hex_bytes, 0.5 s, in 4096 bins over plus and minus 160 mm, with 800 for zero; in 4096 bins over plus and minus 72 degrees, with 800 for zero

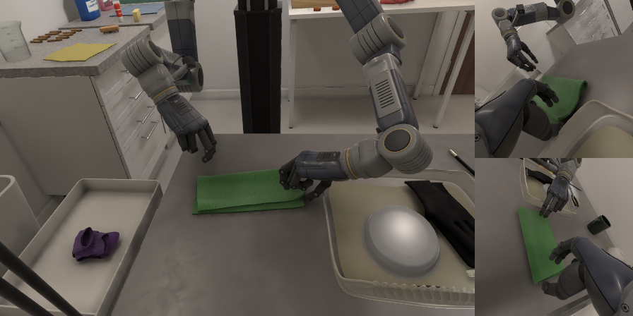R -123 415 591, 1 100 0, 75 -1 -66, 43, tips 15 18 125, 24 76 126, 6 76 126, -10 40 66, -21 39 59. L 104 476 508, -31 94 12, 83 33 -45, 39, tips 15 -20 125, 24 -74 125, 6 -74 125, -10 -40 66, -21 -39 60. Base. Camera 1267, -5 60 80, 100 8 0

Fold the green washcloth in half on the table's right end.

8008008008008008008C980080080080080080080080080080080080080080080081177A84F80080080095F80A8017F2800800800800800800800800800800800800800800800
